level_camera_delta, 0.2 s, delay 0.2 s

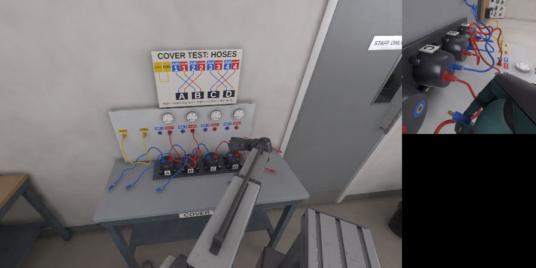R 187 678 837, -7 55 83, -100 -2 -7, 0, tips 20 38 121, 16 60 122, 7 33 70, -8 29 64, -17 29 65. Base. Head -64 35. Camera 1696, 0 58 82, 100 0 0

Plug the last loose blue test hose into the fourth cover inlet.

R499530508503493497500t499520491i503481494m500500500r499500499l502501501 B500500500
